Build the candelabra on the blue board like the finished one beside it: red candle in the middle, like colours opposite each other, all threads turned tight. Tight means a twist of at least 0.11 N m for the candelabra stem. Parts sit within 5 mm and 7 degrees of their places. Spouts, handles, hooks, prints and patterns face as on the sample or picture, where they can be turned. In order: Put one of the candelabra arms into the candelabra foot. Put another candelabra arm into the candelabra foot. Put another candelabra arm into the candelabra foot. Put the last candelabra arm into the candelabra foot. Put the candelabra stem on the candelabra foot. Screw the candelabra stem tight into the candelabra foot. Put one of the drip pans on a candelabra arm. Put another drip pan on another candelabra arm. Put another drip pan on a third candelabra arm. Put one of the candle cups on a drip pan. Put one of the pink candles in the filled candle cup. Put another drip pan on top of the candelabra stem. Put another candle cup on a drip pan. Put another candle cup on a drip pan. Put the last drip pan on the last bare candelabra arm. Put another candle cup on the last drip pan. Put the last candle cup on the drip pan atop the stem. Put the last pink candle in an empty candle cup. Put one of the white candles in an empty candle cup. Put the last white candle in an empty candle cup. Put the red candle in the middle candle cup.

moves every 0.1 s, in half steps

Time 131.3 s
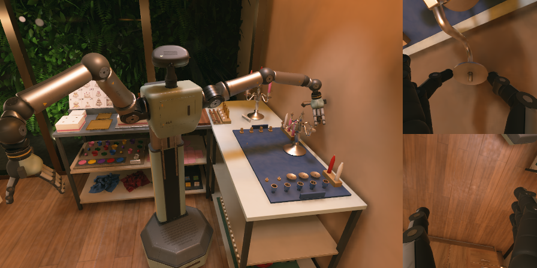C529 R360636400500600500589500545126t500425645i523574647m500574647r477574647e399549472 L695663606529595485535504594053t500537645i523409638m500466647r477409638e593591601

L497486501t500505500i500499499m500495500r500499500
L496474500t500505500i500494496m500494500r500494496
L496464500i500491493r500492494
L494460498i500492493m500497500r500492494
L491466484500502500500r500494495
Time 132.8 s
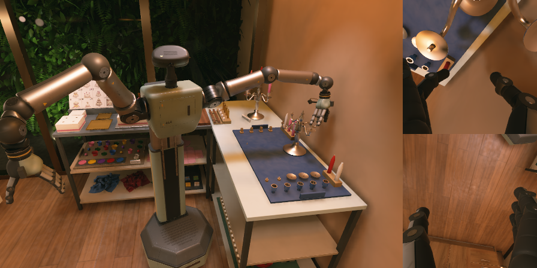C529 R360636400500600500589500545126t500425645i523574647m500574647r477574647e399549472 L685655576508598484579504561064t500542645i523404635m500460647r477399631e594586589

L479506447507536505500
L479510447507534505500
L478512449507534505500
L478514449507534503500
L480514450507534503500
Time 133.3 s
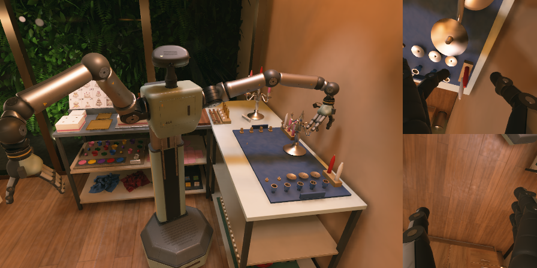C529 R360636400500600500589500545126t500425645i523574647m500574647r477574647e399549472 L680659561500600491595503532064t500542645i523404635m500460647r477399631e595589580

L480520450507534503500
L480522452508534501500
L479524454508534501500e503518458
L481526454508534501500
L482530457509534499500
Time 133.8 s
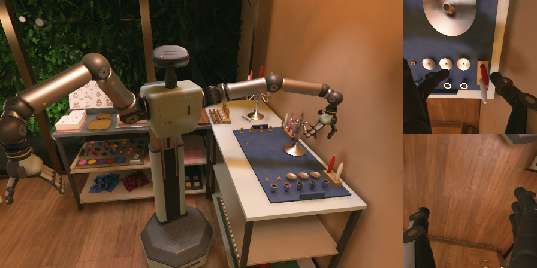C529 R360636400500600500589500545126t500425645i523574647m500574647r477574647e399549472 L675667548497600500600503500064t500542645i523404635m500460647r477399631e595593569

L481532459509534499500
L482534461509534499500
L484536464509534499500
L485540467508534496500
L486544469508534496500
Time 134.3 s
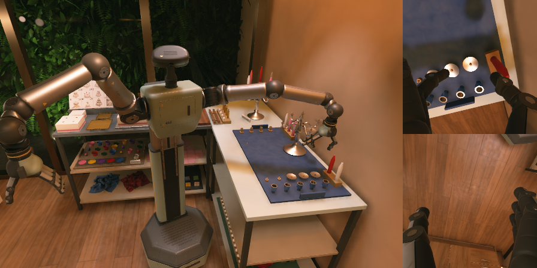C529 R360636400500600500589500545126t500425645i523574647m500574647r477574647e399549472 L671678537500600510595503468064t500542645i523404635m500460647r477399631e594597556

L486544474508534496500
L489546477506534496500
L489548479507534494500
L489550483508534495500
L490548486507532494500
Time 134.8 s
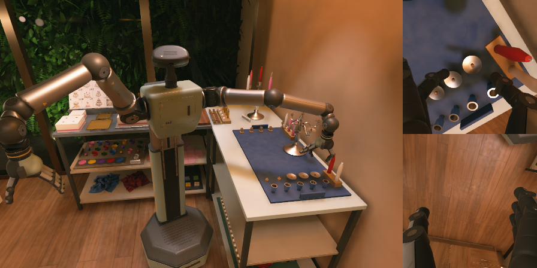C529 R360636400500600500589500545126t500425645i523574647m500574647r477574647e399549472 L668693531508598516579503439064t500542645i523404635m500460647r477399631e590604542

L493552489507534494500
L495556492507532494500
L493562495505526493500
L496554499502518494500
L498536499501508498500
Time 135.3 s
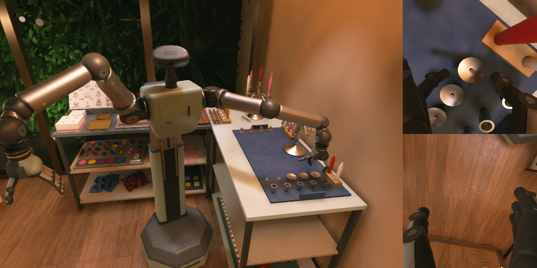C529 R360637400500600500589500545126t500425645i523574647m500574647r477574647e399549472 L667708529517597517562503422064t500542645i523404635m500460647r477399631e584615530

L497520501
hold
hold
hold
L496512499501502498500
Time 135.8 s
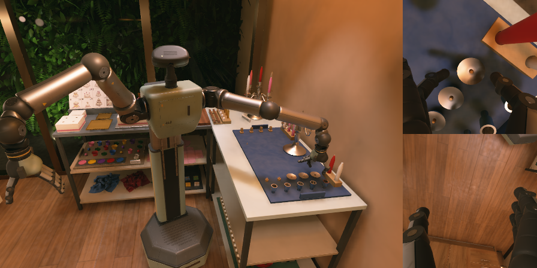C529 R360636400500600500589500545126t500425645i523574647m500574647r477574647e399549472 L667710528517597517562503422064t500542645i523404635m500460647r477399631e584617531

L495528496t500498500i500494494m500502500r500498498
L494536498t500495500m500505500
L497534501
L497522501t500495500m500505500
L497506501t500495500m500505500
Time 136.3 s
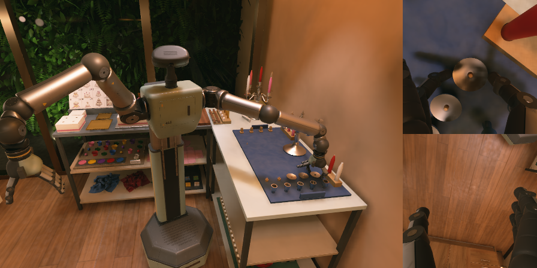C529 R360636400500600500589500545126t500425645i523574647m500574647r477574647e399549472 L667719528518597517562503421054t500537645i523402633m500465647r477400632e584622531

Lt500495500m500505500
Lt500499500m500502499
Lt500498500i500497498m500505499r500499499
Li500499499r500501501
Lt500496499i500501500m500505499r500502502
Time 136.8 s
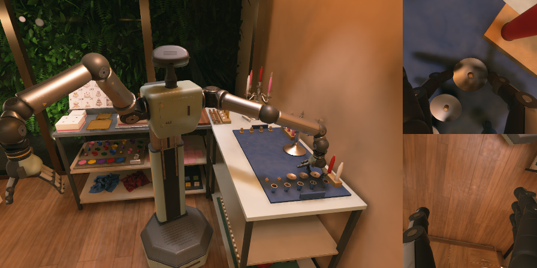C529 R360636400500600500589500545126t500425645i523574647m500574647r477574647e399549472 L667719528518597517562502421052t500536645i523401633m500467646r477401633e584622531

Li500502502r500502502
Li500505504
Li500506504
L499496504t500497500i500503502r500501500
L499482504i500502501
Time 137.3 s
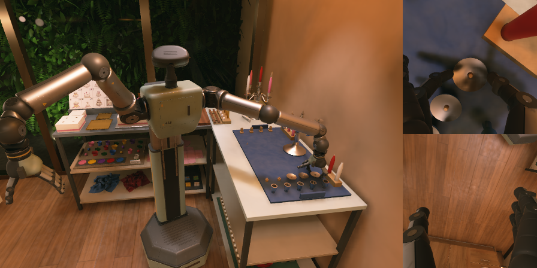C529 R360636400500600500589500545126t500425645i523574647m500574647r477574647e399549472 L667718528518597517562502421051t500536645i523407637m500467646r477406636e584622531

L493466502i500502501
L476454495500496500500
L459444491500490500500
L444432501500480500500
L435422514500472500500
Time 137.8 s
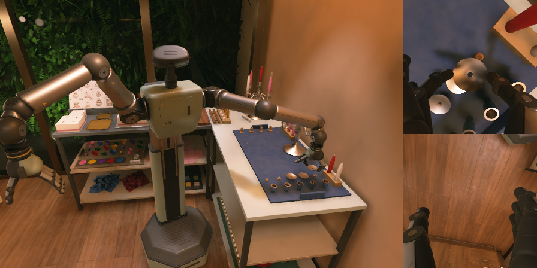C529 R360636400500600500589500545126t500425645i523574647m500574647r477574647e399549472 L658704527516597518570502428051t500536645i523410638m500467646r477409638e576612521

L437420532500468500500e451448458
L440422546500466500500
L447426557501466503500
L450430565501466503500
L454434571499466502500
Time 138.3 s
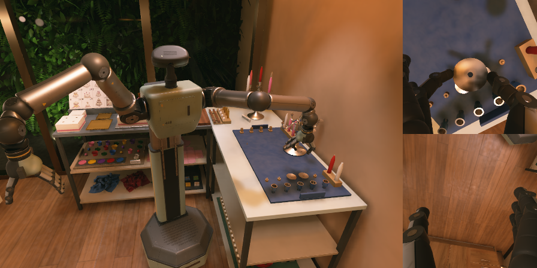C529 R360636400500600500589500545126t500425645i523574647m500574647r477574647e399549472 L643683541510597523588502453051t500536645i523410638m500467646r477409638e565597513

L456434573499466502500
L461438575501468503500
L464442578500468500500
L468442586500466500500
L472444588499466502500e510446536
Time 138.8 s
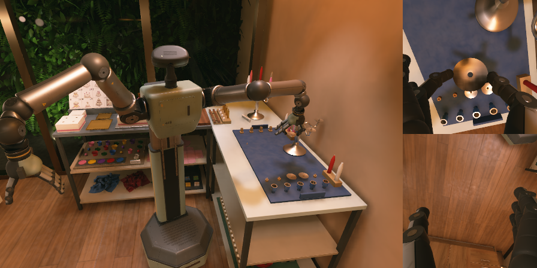C529 R360637400500600500589500545126t500425645i523574647m500574647r477574647e399549472 L633666563502597524599502483051t500536645i523410638m500467646r477409638e564586516

L475448591501468503500e513440545
L481454591502468501500e517452547
L488460589500472500500e525468548
L498468585500476500500
L510484564502484501500
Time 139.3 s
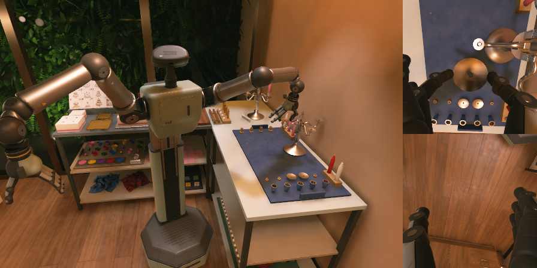C529 R360636400500600500589500545126t500425645i523574647m500574647r477574647e399549472 L631655586496597524600502510051t500536645i523410638m500467646r477409638e569574530

L517496540
L511500521
L502500507500500500500
L497498501
hold
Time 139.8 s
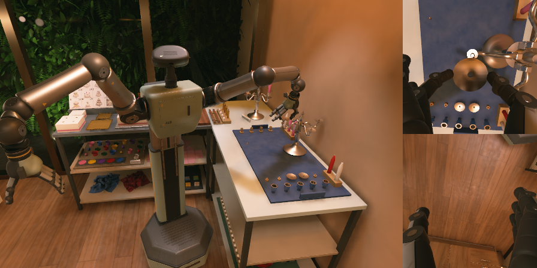C529 R360637400500600500589500545126t500425645i523574647m500574647r477574647e399549472 L633655590495597524599502511051t500536645i523410638m500467646r477409638e573574534

L499498504
L498500516501500498500
L497502531500500496500
L494502532
L495502526501500498500
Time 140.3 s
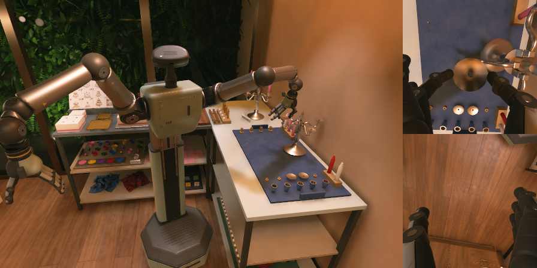C529 R360636400500600500589500545126t500425645i523574647m500574647r477574647e399549472 L632656595497597524599500511051t500536645i523410638m500467646r477409638e574574535

L498506516501500498500
L498508510499500497500
L498510506501500498500
L499512504
L499512502
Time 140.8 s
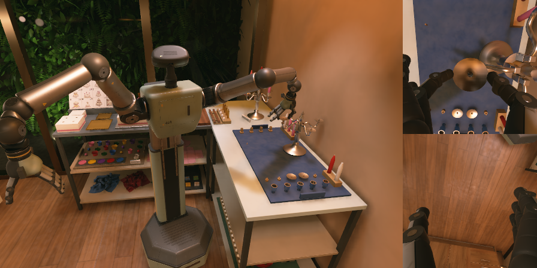C529 R360636400500600500589500545126t500425645i523574647m500574647r477574647e399549472 L632659597498597524599499511051t500536645i523410638m500467646r477409638e575576534

L499512502
L499514504
L499518504
L499520502
L498518499
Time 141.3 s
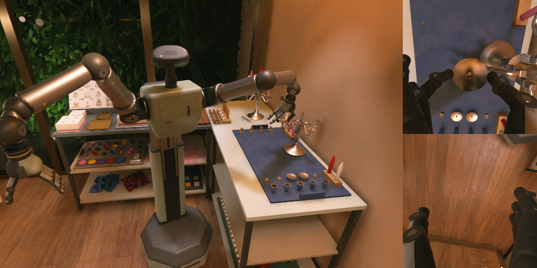C529 R360636400500600500589500545126t500425645i523574647m500574647r477574647e399549472 L632664597498597524599499511051t500536645i523410638m500467646r477409638e576579534

L497510501
hold
hold
hold
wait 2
L502500501
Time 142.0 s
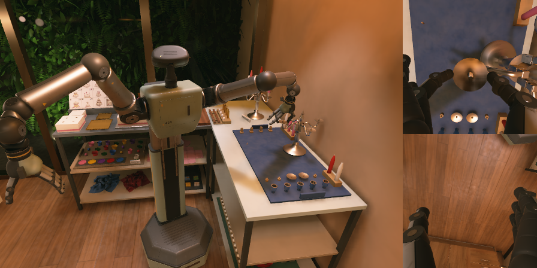C529 R360636400500600500589500545126t500425645i523574647m500574647r477574647e399549472 L632665597498597524599499511051t500536645i523410638m500467646r477409638e576579534

hold
hold
hold
L499498502498498499500t500498500m500502500r500497498
L499498502498496499500t500501500m500501500r500499500
L499498504500496500500m500499500
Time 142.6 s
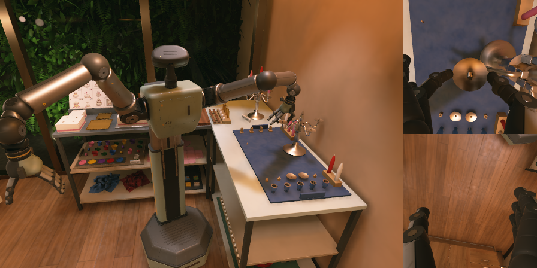C529 R360636400500600500589500545126t500425645i523574647m500574647r477574647e399549472 L633665597498597524599499513052t500536645i523410638m500466646r477408638e577579534

Lt500501500
Lt500501500m500499500r500501501
Lt500502500m500499500r500500501
L497488501t500505500i500499500m500495500
L497476501i500494496m500495500r500495496
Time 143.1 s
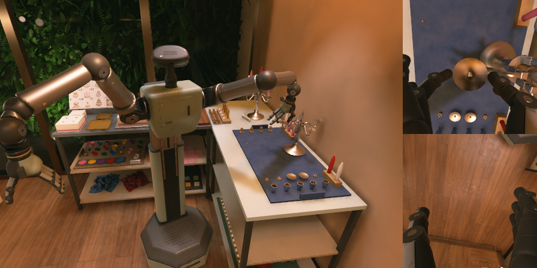C529 R360636400500600500589500545126t500425645i523574647m500574647r477574647e399549472 L633664597498597524599499513057t500538645i523409638m500464646r477409639e576579534

L499466502i500491494r500492493
L498464499t500498500i500490492m500502500r500489491
L492476482t500495500m500505500
L484492462500498500500
L476506438500492500500t500495500m500505500
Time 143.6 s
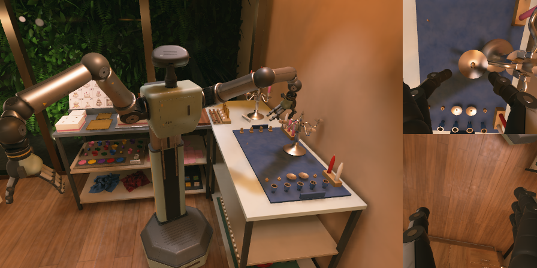C529 R360636400500600500589500545126t500425645i523574647m500574647r477574647e399549472 L631657593498597524599499514055t500538645i523398630m500465646r477400631e572575532

L472516419500486500500t500495500m500505500
L468522409499484502500t500495500m500505500
L466526408499482502500t500498500m500503500
L469528412499480502500t500496499i500504503m500505499r500501501
L470530410499480502500t500499500i500499500m500501500r500499499
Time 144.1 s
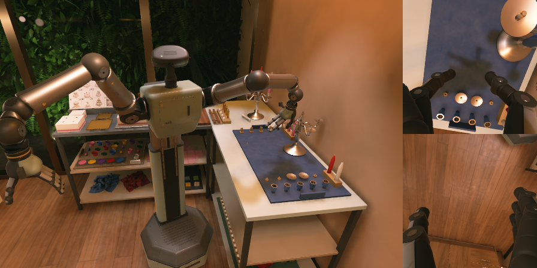C529 R360637400500600500589500545126t500425645i523574647m500574647r477574647e399549472 L622664568493597524596499529045t500533645i523399630m500471646r477399631e561576520

L469530412499482502500t500496499i500501501m500505499r500500499
L469532412499482502500t500499500i500498498m500499500r500498498
L470534410499480502500r500497497
L470534410499480502500r500497498
L469534412498482499500r500496496e479498488
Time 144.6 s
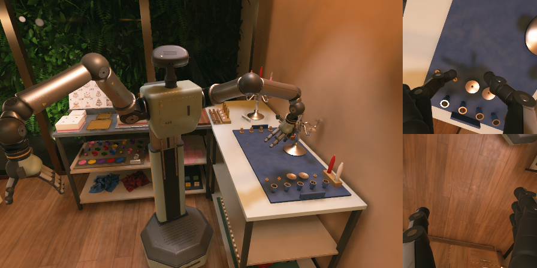C529 R360637400500600500589500545126t500425645i523574647m500574647r477574647e399549472 L613673543488597522589501546042t500531644i523398629m500471646r477400631e552577513

L469538412498482499500r500497497
L470540414499480502500
L471542412499480502500
L473544413497480501500
L473546417497482501500
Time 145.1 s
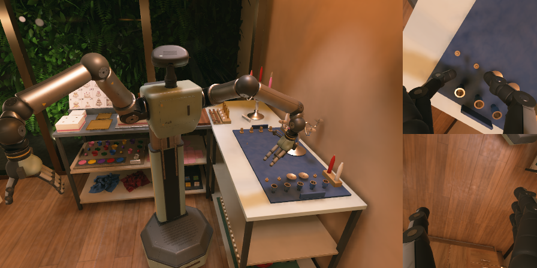C529 R360637400500600500589500545126t500425645i523574647m500574647r477574647e399549472 L605685517483597519578501562042t500531645i523398629m500471646r477397629e549579510

L474550422499482502500
L474554422500482500500e509538486
L477560430498484499500e505552481
L481562442498486499500e504562478
L488552464497492501500e506556483
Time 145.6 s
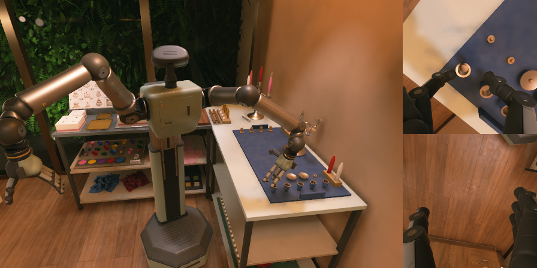C529 R360637400500600500589500545126t500425645i523574647m500574647r477574647e399549472 L597701497480597516567502574042t500531645i523398629m500471646r477397629e550590506

L495536485e506542489
L498520499
hold
hold
hold
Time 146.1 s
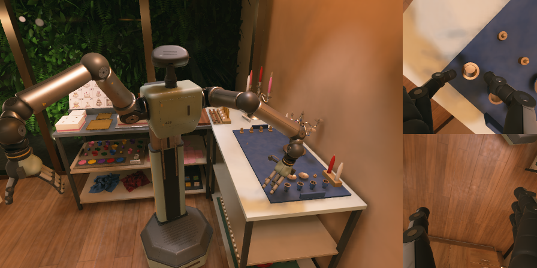C529 R360636400500600500589500545126t500425645i523574647m500574647r477574647e399549472 L596706495479597515567503574042t500531645i523398629m500471646r477397629e550596504

hold
hold
hold
L503498503
hold
hold
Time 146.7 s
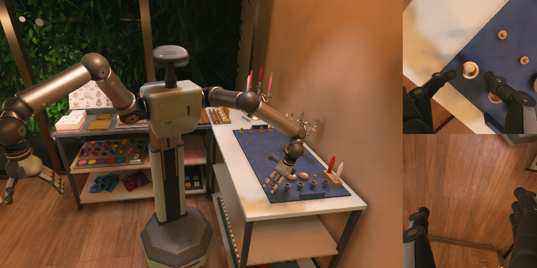C529 R360637400500600500589500545126t500425645i523574647m500574647r477574647e399549472 L597706495479597515567503574042t500531645i523398629m500471646r477397629e551595504

hold
L497514503
L495530502500498500500
L497534503
L499530502t500499500m500501500e504532495
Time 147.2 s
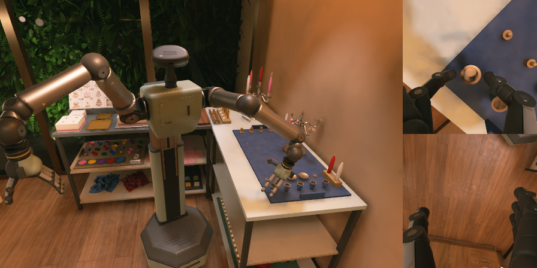C529 R360637400500600500589500545126t500425645i523574647m500574647r477574647e399549472 L596712495479597515566503575042t500531645i523398629m500471646r477397629e551599504

L499528502t500495500m500504500
L499520502t500492501m500508501
L499510504t500490501m500510501
Lt500498500i500500501m500503500r500501501
Lt500493498i500501502m500509497r500504503
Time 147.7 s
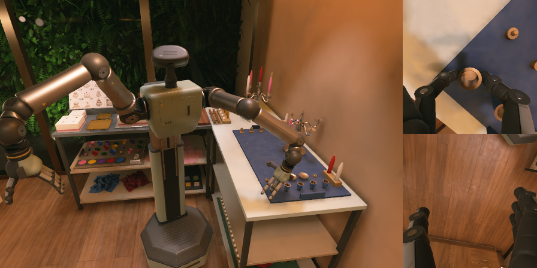C529 R360637400500600500589500545126t500425645i523574647m500574647r477574647e399549472 L596716495479597515566503575029t500524645i523397629m500478647r477397629e551603503

Lt500490497i500505504m500514495r500506505
Lt500489496i500506505m500516494r500506505
Lt500488497i500509507r500506505
Li500506504m500515495r500506505
Li500504503r500507505
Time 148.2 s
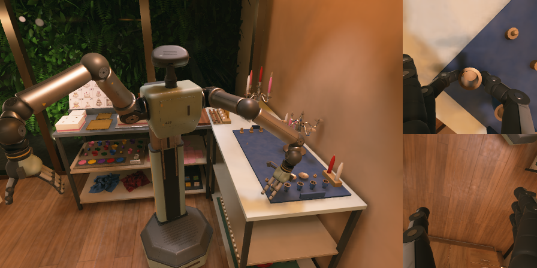C529 R360637400500600500589500545126t500425645i523574647m500574647r477574647e399549472 L596716495479597515566503575025t500523645i523411640m500480646r477406636e551603503

Lt500489496r500507504
Lr500507504
Li500499499r500507504
Lr500507504
Lr500507504
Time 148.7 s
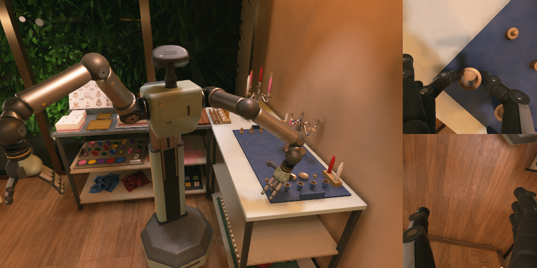C529 R360637400500600500589500545126t500425645i523574647m500574647r477574647e399549472 L596716495479597515566503575025t500522645i523412640m500480646r477417643e551603503

L499498502i500503501r500506503
Li500504502
Li500505503
L499488502i500506503
L499472502
L502454505500502500500
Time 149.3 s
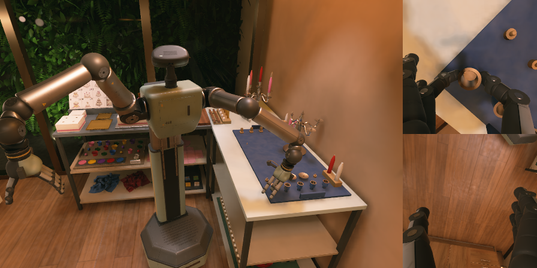C529 R360637400500600500589500545126t500425645i523574647m500574647r477574647e399549472 L596713494479597515566503575025t500522645i523419644m500480646r477422645e551601503

L508440514500506500500i500503501
L521430525500514500500
L531428537500526500500
L540432547500532500500
L543438550502534501500
